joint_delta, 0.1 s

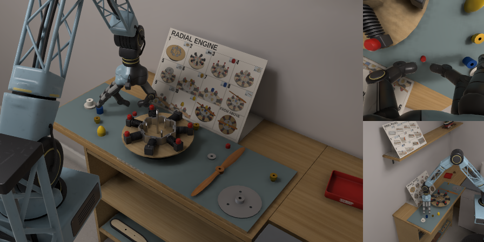R joints -1 35 0 110 0 35 -101, 683 10 953, 0 0 -100, -21 98 0, 27, tips 0 -26 158, 30 124 157, 0 24 160, -30 124 157. Torso joints 560. Base. Camera -526 -553 1844, 77 24 -59, 31 -95 1

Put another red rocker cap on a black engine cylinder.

R500506501500500494501499t500500500i500500500m500500500r500500500 B500500500
